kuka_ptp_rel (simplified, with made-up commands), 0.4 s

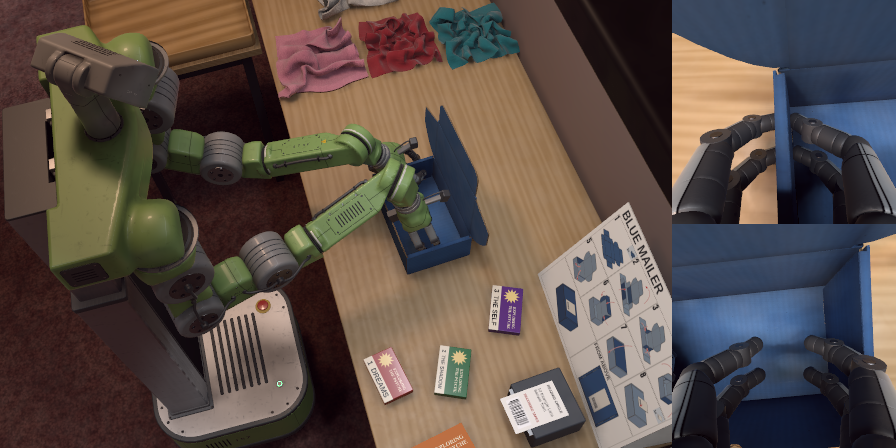R joints -17 -3 80 28 30 -109 142, 594 -61 815, 26 0 -97, -1 -100 0, 40, tips 18 -28 147, 18 28 147, -18 28 147, -18 -28 147. L joints -15 -19 74 48 10 -82 127, 625 114 795, 59 8 -81, -1 -99 -10, 3, tips 19 10 144, 18 -9 143, -18 -5 142, -18 15 143. Torso joints 605. Base. Camera 321 -907 2398, 4 50 -86, 97 -24 -9

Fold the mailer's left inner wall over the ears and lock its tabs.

R: PTP_REL {A1 0.47, A2 -0.72, A3 3.78, A4 -0.74, A5 1.76, A6 -3.22, A7 0.99}
R: GRIP(29.7)
R: SET_thumb({thumb_x 0.0, thumb_y 6.2, thumb_z 0.0})
R: SET_index({index_x 0.0, index_y -4.6, index_z 0.1})
R: SET_middle({middle_x 0.0, middle_y -5.0, middle_z 0.1})
R: SET_ring({ring_x 0.0, ring_y 5.3, ring_z 0.1})
L: PTP_REL {A1 -0.89, A2 -0.45, A3 -1.03, A4 -0.03, A5 -3.36, A6 2.94, A7 1.74}
L: GRIP(0.0)
L: SET_thumb({thumb_x -0.1, thumb_y 5.6, thumb_z 3.6})
L: SET_index({index_x 0.0, index_y -8.7, index_z 5.6})
L: SET_middle({middle_x 0.0, middle_y -9.3, middle_z 6.0})
L: SET_ring({ring_x 0.0, ring_y 10.4, ring_z 3.9})
SET_torso({t1 7.7})
